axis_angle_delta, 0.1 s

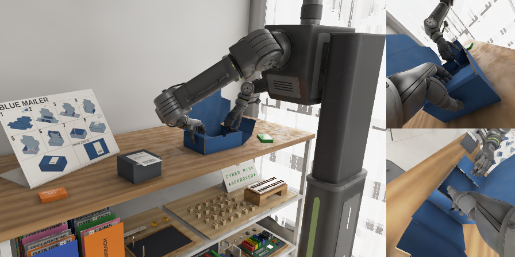R 474 -164 62, -2 -21 -98, 10 97 -22, 0, tips 54 80 67, 19 67 88, 4 71 94, -11 66 89, -26 58 77. L 487 75 62, 7 -37 -93, -14 92 -37, 56, tips 13 -7 105, 18 -75 106, 3 -77 105, -10 -73 102, -23 -74 92. Base. Camera -535 964 487, 74 -62 -27, -64 -77 2

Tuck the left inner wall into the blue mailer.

right position: 0.0 -0.3 -1.0; rotation: -0.91 0.40 -0.15 2.0; thumb: 0.0 0.0 0.0; index: 0.1 0.2 0.2; middle: 0.0 0.0 0.0; ring: -0.3 0.4 0.3; little: 0.0 0.0 0.0
left position: 0.4 0.1 -0.8; rotation: 0.96 0.17 -0.24 10.5; gripper: 5.0; thumb: 0.0 -0.5 -0.1; index: 0.0 0.1 0.0; middle: 0.0 0.3 0.0; ring: 0.0 0.2 0.0; little: 0.0 0.2 0.0
base: 0.0 0.0 0.0
